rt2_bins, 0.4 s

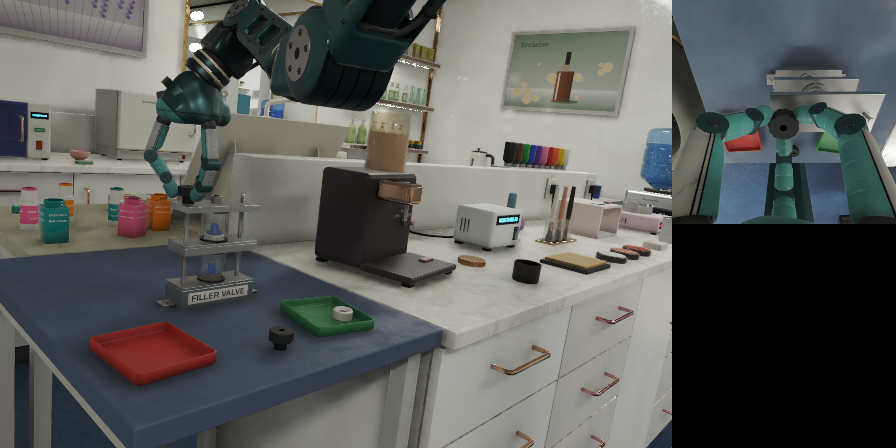R 510 -331 1051, 0 0 -100, -86 -51 0, 25, tips 0 -21 152, 18 10 153, -18 10 152. Camera 104 344 1160, 26 -95 -18, -95 -28 11

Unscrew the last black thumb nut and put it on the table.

0 128 128 129 128 128 128 198 128 117 130 140 135 131 117 134 131
